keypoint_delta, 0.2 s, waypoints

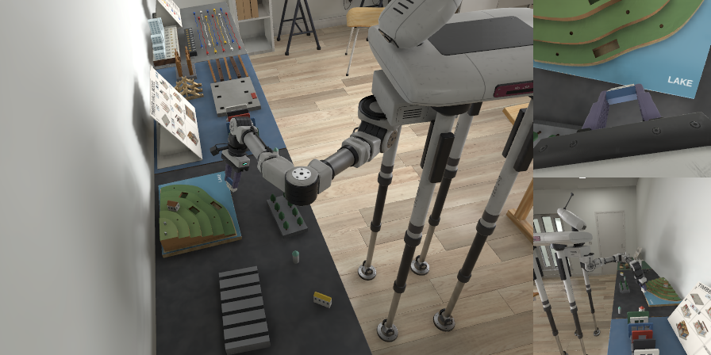R -210 1000 1072, -27 94 -20, -60 0 80, 41. Base. Camera 1084, -5 68 73, 100 8 0

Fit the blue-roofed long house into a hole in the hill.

R454488465495500506503499487 B500500500
